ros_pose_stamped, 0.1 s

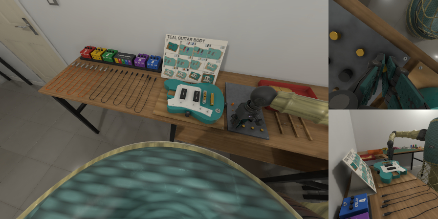R 495 -364 35, 0 0 -100, -19 98 0, 8. Base. Head 7 55. Camera 122 7 637, 57 7 -82, 12 -99 0
pose: {position: {x: 0.4953, y: -0.3644, z: 0.0350}, orientation: {x: 0.095, y: -0.996, z: -0.001, w: 0.001}}
gripper: {position: 0.0077}
base: {forward: 0.0000, left: 0.0000, turn_left: 0.000}
head: {pan: 0.119, tilt: 0.960}

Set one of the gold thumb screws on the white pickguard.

pose: {position: {x: 0.4953, y: -0.3640, z: 0.0616}, orientation: {x: 0.094, y: -0.996, z: 0.000, w: 0.001}}
gripper: {position: 0.0000}
base: {forward: 0.0001, left: 0.0000, turn_left: 0.000}
head: {pan: 0.119, tilt: 0.959}
